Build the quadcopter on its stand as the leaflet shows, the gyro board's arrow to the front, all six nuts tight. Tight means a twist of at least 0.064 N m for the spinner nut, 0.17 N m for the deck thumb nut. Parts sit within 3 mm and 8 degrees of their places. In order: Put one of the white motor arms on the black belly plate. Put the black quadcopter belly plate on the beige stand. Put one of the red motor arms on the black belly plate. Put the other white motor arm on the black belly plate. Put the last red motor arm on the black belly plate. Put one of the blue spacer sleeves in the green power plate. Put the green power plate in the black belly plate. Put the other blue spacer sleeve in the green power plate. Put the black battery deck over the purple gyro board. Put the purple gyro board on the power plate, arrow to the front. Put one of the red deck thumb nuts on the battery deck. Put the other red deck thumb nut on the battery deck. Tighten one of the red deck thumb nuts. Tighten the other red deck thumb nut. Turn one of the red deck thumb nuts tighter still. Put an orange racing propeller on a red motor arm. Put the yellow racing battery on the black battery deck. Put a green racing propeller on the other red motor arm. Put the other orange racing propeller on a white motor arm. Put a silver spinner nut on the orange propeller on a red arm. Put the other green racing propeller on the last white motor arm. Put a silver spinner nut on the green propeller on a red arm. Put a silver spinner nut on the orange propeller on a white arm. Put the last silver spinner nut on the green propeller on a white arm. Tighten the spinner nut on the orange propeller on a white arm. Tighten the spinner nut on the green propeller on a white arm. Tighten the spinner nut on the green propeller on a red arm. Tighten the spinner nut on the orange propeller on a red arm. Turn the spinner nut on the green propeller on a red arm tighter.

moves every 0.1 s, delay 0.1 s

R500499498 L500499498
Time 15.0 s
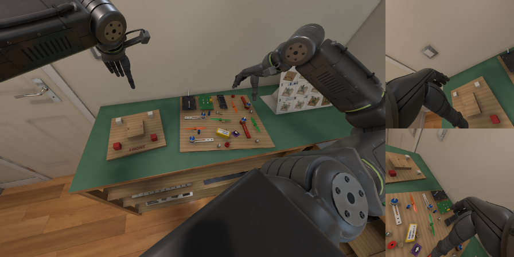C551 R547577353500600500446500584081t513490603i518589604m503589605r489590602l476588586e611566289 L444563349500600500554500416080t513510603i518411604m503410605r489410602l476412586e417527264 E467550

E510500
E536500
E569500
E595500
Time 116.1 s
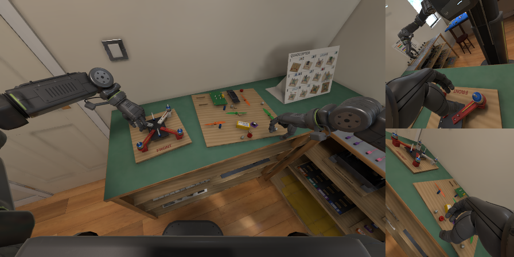C551 R580603323500600500451500587027t513519605i520559605m505559605r492534555l482532550e629559237 L442607334501600497408502539026t512480604i520441605m506441605r492466555l482467550e388553282 E500550

B501479522
B502471530
B502463538
B502456545
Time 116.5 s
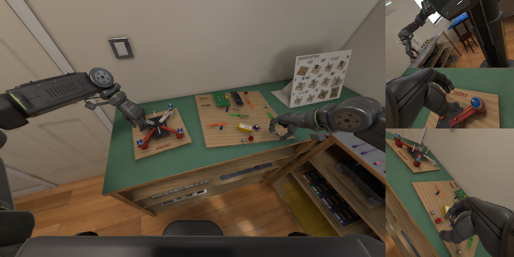C551 R580603323500600500451500587027t513519605i520559605m505559605r492534555l482532550e629559237 L443607334501600497408502539026t512480604i520441605m506441605r492466555l482467550e388553283 E500550

B503451552
B504446558
B504441562
B505437565
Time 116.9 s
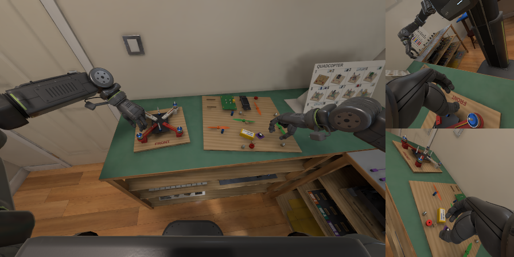C551 R580603323500600500451500587027t513519605i520559605m505559605r492534555l482532550e629559238 L442607334501600497408502539026t512480604i520441605m506441605r492466555l482467550e388553283 E500550

B505435568
B505434570
B506433570
B506434570
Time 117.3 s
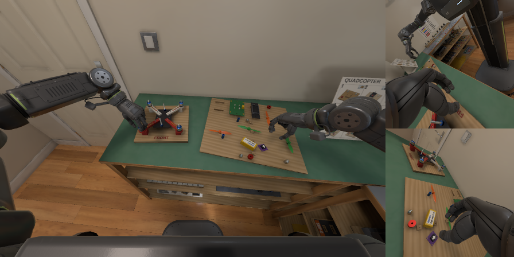C550 R580603323500600500451500587027t513519605i520559605m505559605r492534555l482532550e625559235 L442607334500600497408501539026t512480604i520441605m506441605r492466555l482467550e386553286 E500550

B505436568
B505438565
B505441562
B504446557
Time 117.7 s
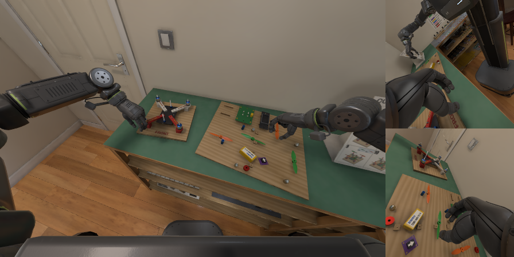C550 R579604323500600500451500587027t513519605i520559605m505559605r492534555l482532550e628559238 L442607334500600497408501539026t512480604i520441605m506441605r492466555l482467550e387553283 E500550

B503451551
B502457544
B502464538
B501472530
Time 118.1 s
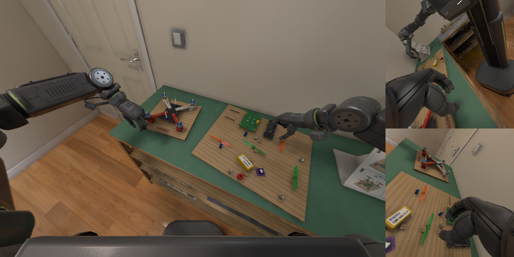C551 R579604323499600500450500587027t513519605i520559605m505559605r492534555l482532550e626559236 L442607334500600497408501539026t512480604i520441605m506441605r492466555l482467550e386553284 E500550

B501480522
B500488513
hold
hold
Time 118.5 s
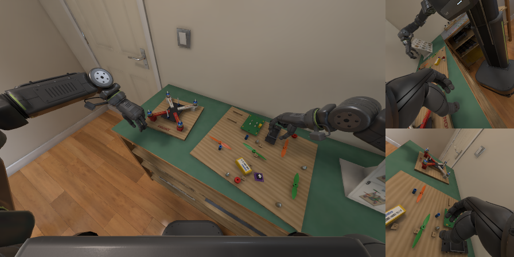C551 R579604322500600500450500587027t513519605i520559605m505559605r492534555l482532550e628559238 L442607334500600497408501539026t512480604i520441605m506441605r492466555l482467550e387553282 E500550

hold
hold
hold
L511499499500496500500t501499501i500501501m500502500
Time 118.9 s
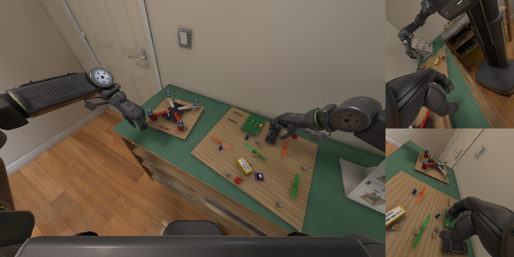C551 R580603323500600500451500587027t513519605i520559605m505559605r492534555l482532550e628559237 L442607334500600497408501539026t512480604i520441605m506441605r492466555l482467550e388553282 E500550

L522499498500490500500t501496500i500501500m500503499
L539499497501483500500t500499500i500501500m500501500
L553499496501477500500e506494506
L563499496501473500500t500501500e511490511
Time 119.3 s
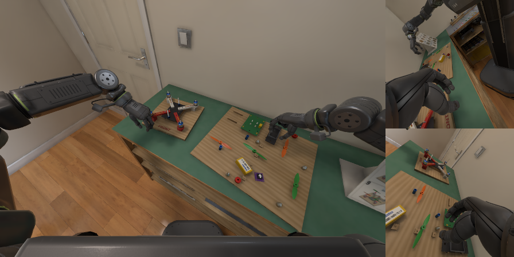C551 R580603323500600500451500587027t513519605i520559605m505559605r492534555l482532550e628559237 L454607333500600498403500523023t513478604i520442605m506443605r492466555l482467550e389553283 E500550

L567499496501470500500e516486515
L569499495501470500500e522482519
L569499495501470499500e531475523
L569498495501470499500e541464525
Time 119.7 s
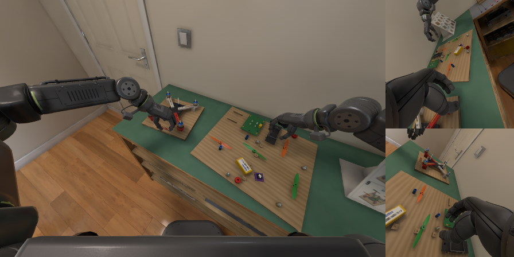C551 R580604323500600500451500587027t513519605i520559605m505559605r492534555l482532550e628559237 L480608332499600498402499483024t513479604i520442605m506442605r492466555l482467550e396546290 E500550

L569498495501470499500e555454526
L569498495501470499500e564457525
L569499495502470499500e567470523
L569499495502470499500
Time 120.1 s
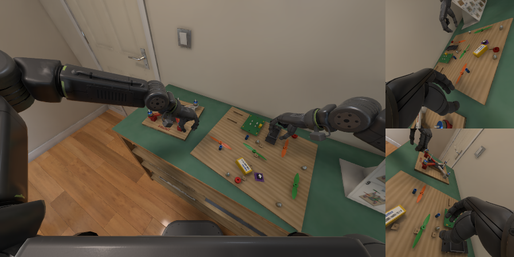C551 R579604322500600500451500587027t513519605i520559605m505559605r492534555l482532550e628559237 L501607331499600498412498453024t513479604i520442605m506442605r492466555l482467550e416533299 E500550

L569500495502470499500
L567506496502471499500
L562517496502472499500e572517515
L549533497502478499500e560529513
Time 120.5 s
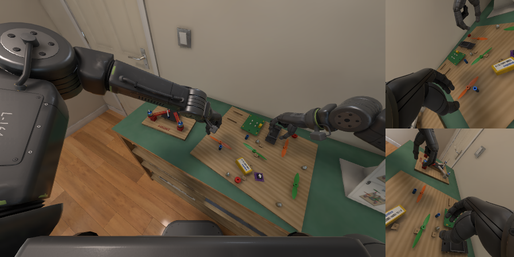C551 R579603323500600500451500587027t513519605i520559605m505559605r492534555l482532550e628559237 L524610330499600498433498426024t513479604i520442605m506442605r492466555l482467550e440533305 E500550

L533545497502485499500e541545512
L516544498e520547510
L505536499e510536506
L500521499
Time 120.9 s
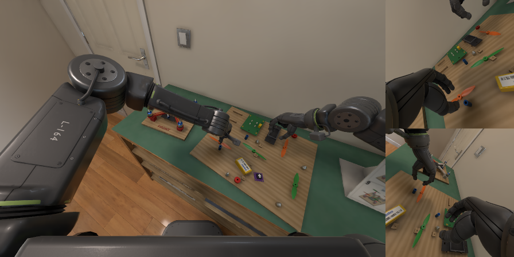C551 R579604322500600500451500587027t513519605i520559605m505559605r492534555l482532550e627559237 L532625330500600499444499417024t513479604i520442605m506442605r492466555l482467550e450547308 E500550

hold
hold
hold
hold
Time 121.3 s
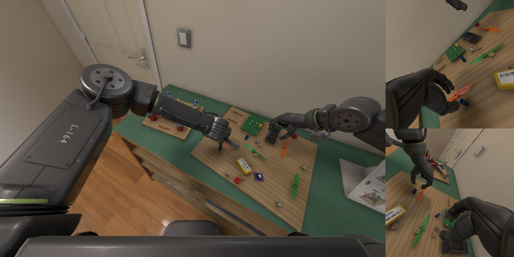C551 R579604323500600500451500587027t513519605i520559605m505559605r492534555l482532550e628559237 L532627330500600500444500417024t513479604i520442605m506442605r492466555l482467550e451549309 E500550

hold
hold
hold
L499506499
L498513499500499500500e500516501
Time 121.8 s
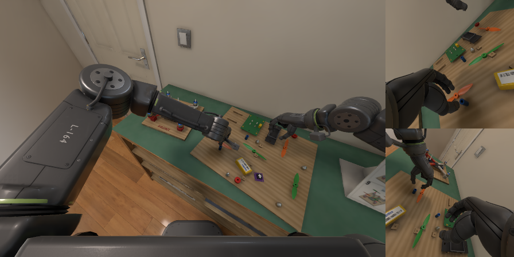C551 R579604322500600500451500587027t513519605i520559605m505559605r492534555l482532550e628559237 L532628330500600500444500417024t513479604i520442605m506442605r492466555l482467550e451550309 E500550

Re500500501 L498518499e497525502
L498518499e496526502
L498516499e500519501
L499516498
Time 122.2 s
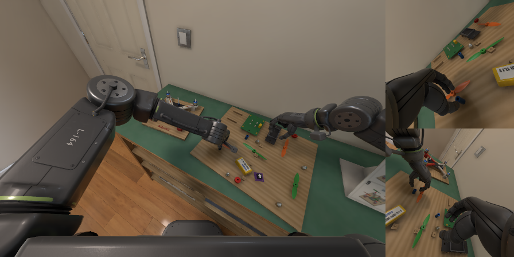C551 R579604322500600500451500587027t513519605i520559605m505559605r492534555l482532550e628559237 L532635330500600500444500417024t513479604i520442605m506442605r492466555l482467550e450557309 E500550

L499515499
L499513499
L499508499
hold
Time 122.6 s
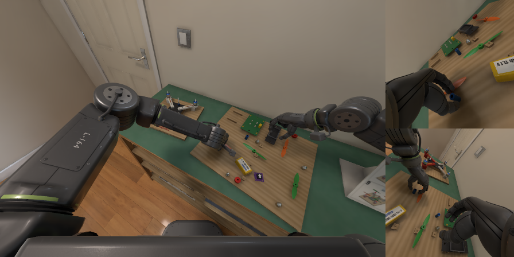C551 R579604322500600500451500587027t513519605i520559605m505559605r492534555l482532550e628559237 L532638330500600500444500417024t513479604i520442605m506442605r492466555l482467550e450561309 E500550

hold
L499500499t500498500i500502500m500503500
Lt500495500i500504500m500505500
Lm500506500
Lt500496500i500504500m500506500
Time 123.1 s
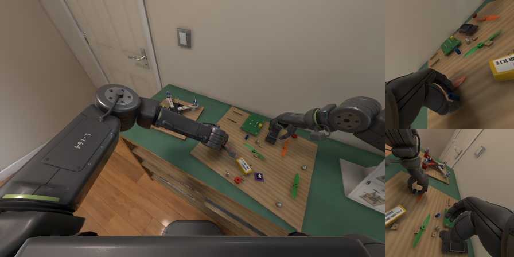C551 R579604322500600500451500587027t513519605i520559605m505559605r492534555l482532550e628559237 L532639330500600500444500417016t513475604i520446605m506447606r492466555l482467550e451561309 E500550

Lt500496500i500504500m500506500
Lt500496500i500504500m500506500
Lt500496500i500504500m500506499
Lt500501500i500505500m500500499
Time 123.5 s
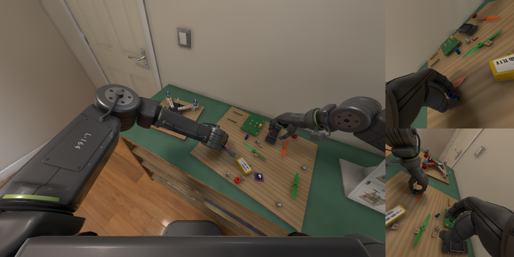C551 R579604322500600500451500587027t513519605i520559605m505559605r492534555l482532550e628559237 L532639330500600500444500417008t513472605i520450605m506453606r492466555l482467550e451561309 E500550

Lt500498499i500501500m499502499
Lt500492498i500501499m499504499r500500499l500500499
Lt501490497m499505498r500500497l501500498
Lt501493498i499502499m500503499
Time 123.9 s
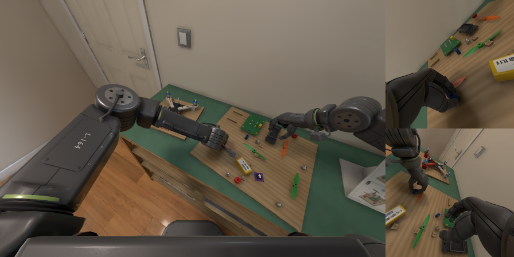C551 R579604322500600500451500587027t513519605i520559605m505559605r492534555l482532550e628559237 L532639330500600500444500417007t513472604i520450605m505454605r492466555l482467550e451561309 E500550

Lt501494498i499504498l501500498
Li499506498r500500498l500500498
R499499500t500501500i500499501m500499500 L499498499r500500498l500500498
R502500508500497500500 L499492499m500501499r500500498l500500498
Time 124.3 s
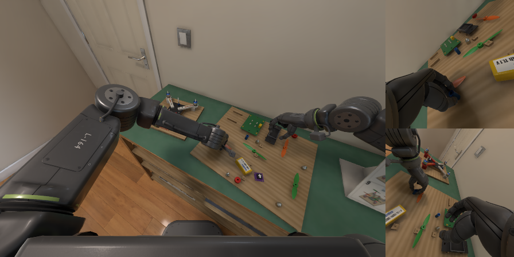C551 R579604323500600500451500587027t513520605i520559605m505559605r492534555l482532550e628559238 L532639330500600500444500417004t513470604i520449605m505456605r492466551l482467547e451561309 E500550

R505501520500494500500 L499485499t501494498i498506498r500500498l500500498
R510503536500490500500 L499477499r500500498l500499498
R513504549500487499500 L499470499e496479500
R516505558501484499500 L499458500m500501500r500499499e496470499
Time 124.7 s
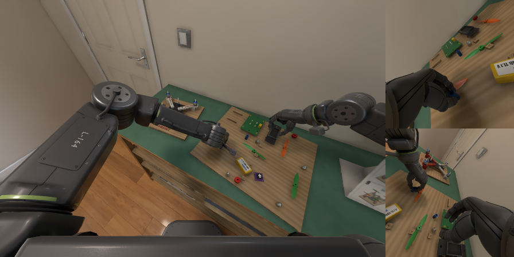C551 R582604331499600499444500583025t513520605i520558606m505558605r492534555l482532550e626554248 L532633330500600500444500417004t513470604i520449605m505456604r492466549l482467545e449557310 E500550

R517506562501483499500 L496448499t501493498r499499499l500499499e492462497
R517512561501484500500 L487443498i499507498
R515520557501485500500 L475444497t501492498r500499499
R511535545502488500500 L459457496r500499499l500499499
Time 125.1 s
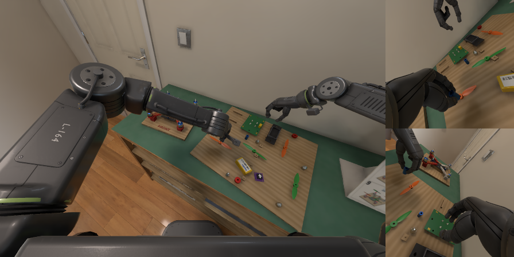C551 R588607352500600498428501570025t513520605i520558606m505558605r492534555l482532550e618551269 L530616330500600500444500417004t513470604i520449605m505456604r491466548l482466544e443543308 E500550

R506546530502492499500e475522541 L445472496e446479489
R503545515502496499500e483521525 L437485495i499508497m500502499r500499499e441487486
R501535505 L433492494e438490481
R501521500 L433496493499501501500
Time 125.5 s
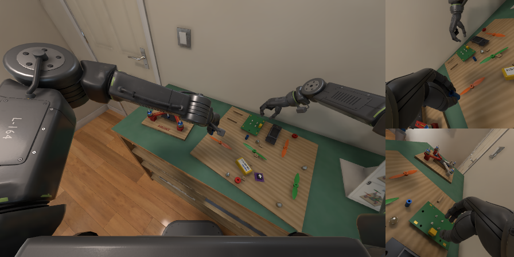C551 R591622362500600499422500562025t513520605i520558606m505558605r492534555l482532550e612558279 L512607328500600501444501417004t513469604i520450605m505457604r492464547l482465543e424538303 E500550

L432498494
L432498495
R499500498500500500500 L432498495e441503462
L432498494e445503457
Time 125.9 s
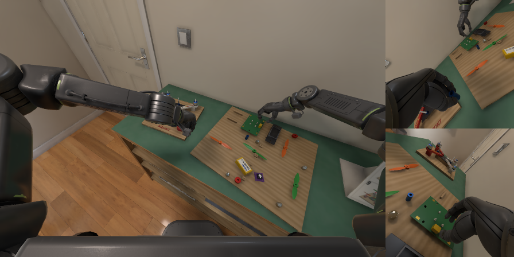C551 R591626363500600500422500562025t513520605i520558606m505558605r492534555l482532550e612559280 L486605327500600500443500417004t512470604i520450605m505457604r492464547l482465543e402538292 E500550

L432498494e447505452
L432498494e449510447
L432499494
L433499494500501500500
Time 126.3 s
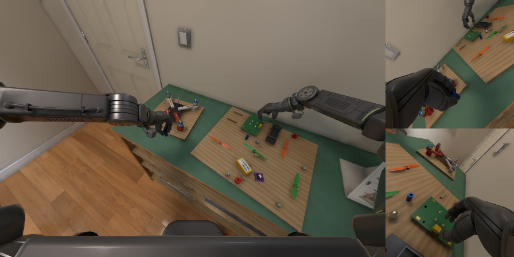C551 R591626363500600500422500562025t513520605i520558606m505558605r492534555l482532550e612560280 L466605326500600500443500417004t512470604i520450605m505457604r492464547l482465543e383541274 E500550

L433498495
L432498495
L432498495
L434498495
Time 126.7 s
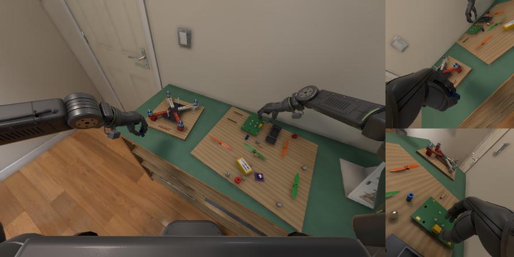C551 R591626363500600500422500562025t513520605i520558606m505558605r492534555l482532550e612559280 L443604324501600501443501418004t512470604i520450605m505457604r492464547l482465543e372551253 E500550

L438499494
L449499495
L462499496t502491497m500501500
L478499498
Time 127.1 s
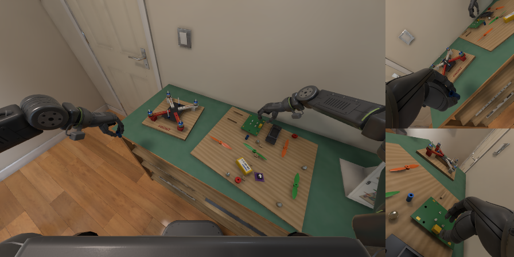C551 R591626363500600500422500562025t513520605i520558606m505558605r492534555l482532550e612560280 L423603323501600501443501418004t512470604i520450605m505457604r492464547l482465543e370558240 E500550

hold
L497500499
R500499499
hold
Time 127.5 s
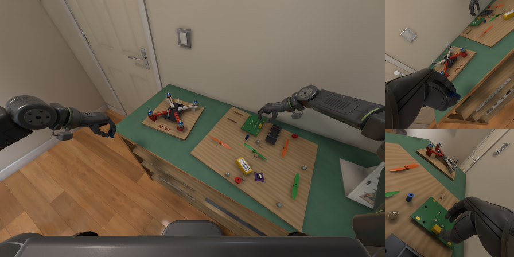C551 R591626363500600500422500562025t513520605i520558606m505558605r492534555l482532550e612559280 L419603323500600500443500418003t513470604i520450605m505457605r492464547l482465543e369559239 E500550

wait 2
R499506499
R499512499
R499516499
R499516499
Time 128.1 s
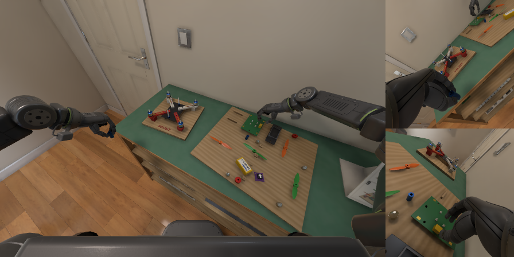C551 R591629363500600500422500562025t513520605i520558606m505558605r492534555l482532550e611561281 L419603323500600500443500418003t513470604i520450605m505457605r492464547l482465543e369559239 E500550

R499515498
R499515498
R500514499
R500512499
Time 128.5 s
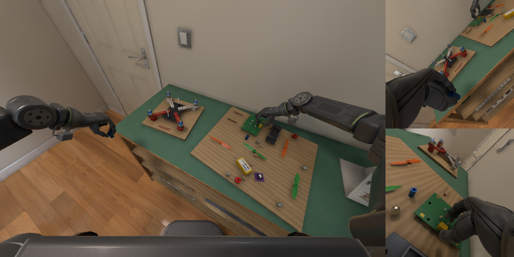C551 R591634363500600500422500562025t513520605i520558606m505558605r492534555l482532550e610564281 L419603323500600500443500418003t513470604i520450605m505457605r492464547l482465543e369559239 E500550

R500508499
hold
hold
Rt500504500i501496500m500497500
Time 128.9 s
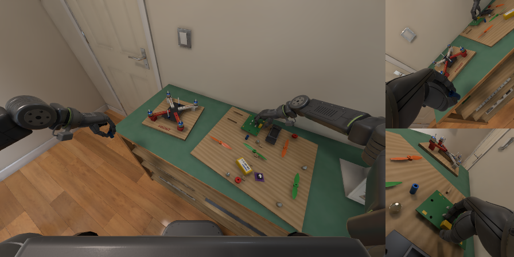C551 R591637363500600500422500562025t513520605i519558606m505558605r492534555l482532550e610565282 L419603323500600500443500418003t513470604i520450605m505457605r492464547l482465543e370559239 E500550

Rt500506500i501494500m500495500
Rt500506500i500493500m500495500
R501500499500500499500t500506500i500493500m500495500
Rt500501499i500493499m500495500
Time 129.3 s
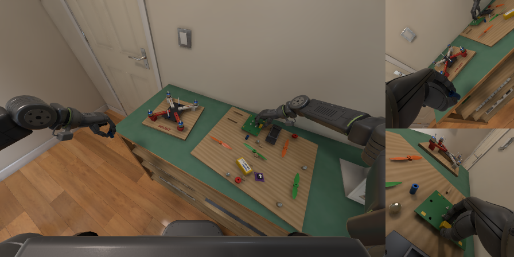C551 R591637363500600500422500562014t513525605i520551606m505553605r492534555l482532550e610565282 L419603323500600500443500418003t513470604i520450605m505457605r492464547l482465543e370559239 E500550

R500499499i500493499m500495500 Lt503491497i498508497
Ri500498499m500495499
Rm500494500
Rm500495500
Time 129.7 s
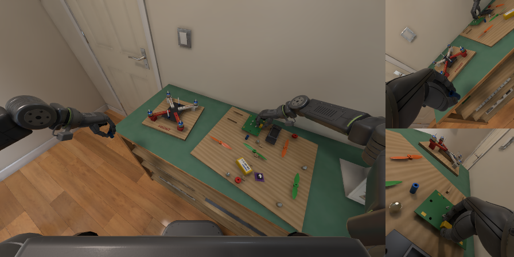C551 R591637363501600500422500562011t513524605i520548605m505547605r492534555l482532550e610565282 L419603323500600500443500418004t513470604i520450605m505457605r492464547l482465543e369559239 E500550

Rt500505499i500497500m500499499
Rt501511498i499495499m500498498r500500498l501501498
R500493499t501513497i499495499
R500486499i499494498m500495498r500500497
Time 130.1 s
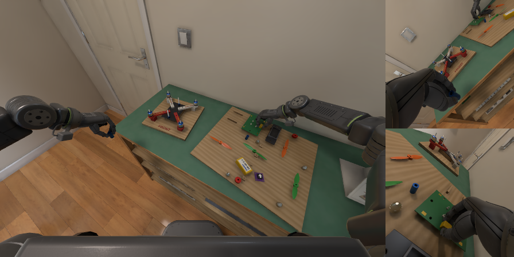C551 R591636363500600500422500562009t513526604i520547606m506548606r492534554l483533549e610565281 L419603323500600500443500418004t513470604i520450605m505457605r492464547l482465543e369559238 E500550

R500480499l500500498
R500475499m499494497r500500498l500500498e503487497
R500465499r500500498l500500498e504481496
R499455499e504477495
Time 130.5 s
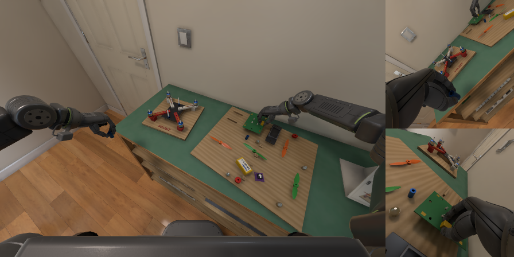C551 R591626363501600500422500562009t513526604i521547606m505547606r492534551l482533546e612561280 L419603323500600500443500418004t513470604i520450605m505457605r492464547l482465543e369559238 E500550

R500449499r500500498l500500498e504476494
R500449498
R500457498r500500498l500500498
R500468499
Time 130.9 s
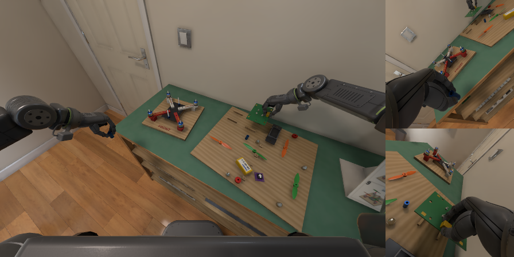C551 R591612363501600500422500562009t513526604i521547606m505547606r492534550l482533545e614553278 L419603323500600500443500418004t513470604i520450605m505457605r492464547l482465543e369559239 E500550

R500481499
Rr500501499l500501499
hold
hold
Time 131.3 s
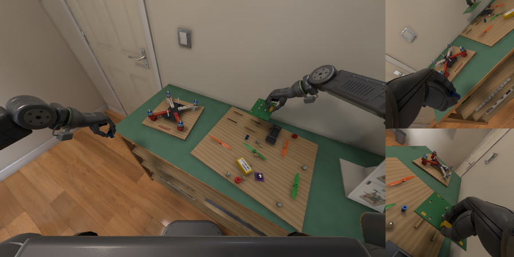C551 R591607363501600500422500562009t513526604i521547606m505547606r492535548l482534543e614551277 L419603323500600500443500418004t513470604i520450605m505457605r492464547l482465543e369559239 E500550

hold
Rr499501499l500501499 B502504500
B509514501
R498499500 B517527501
B523537501
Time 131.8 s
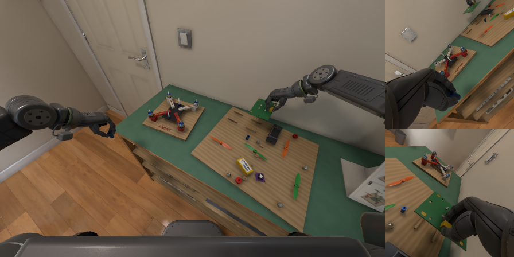C550 R590607363500600501422500562009t513526604i521547606m505547606r491535547l482535543e609552280 L418602323499600501443500418004t513470604i520450605m505457605r492464547l482465543e365559242 E500550

B524541502
B522537502
B515526501
B507511500
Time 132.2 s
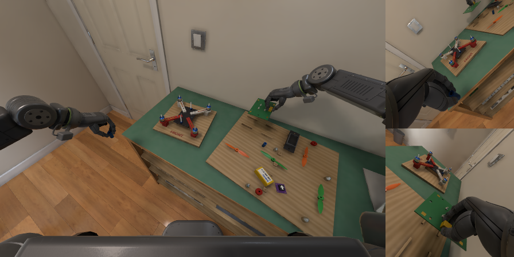C551 R592607362501600500422501562009t513526604i521547606m505547606r491536547l482535542e615551276 L420604322501600500443500418004t513470604i520450605m505457605r492464547l482465543e371559238 E500550

hold
Lt501491497
hold
Rt500510497i498493497r500501500
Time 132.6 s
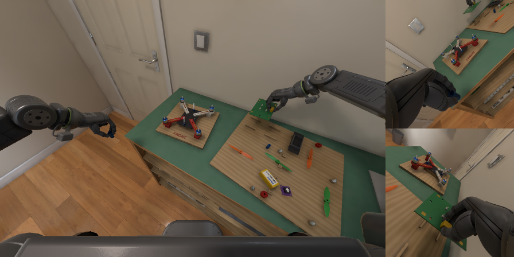C550 R591607363500600500422500562009t513526604i521547606m505547606r491536547l482535542e612551278 L419603323500600500443500418004t513470604i520450605m505457605r492464547l482465543e368559239 E500550

hold
hold
hold
hold
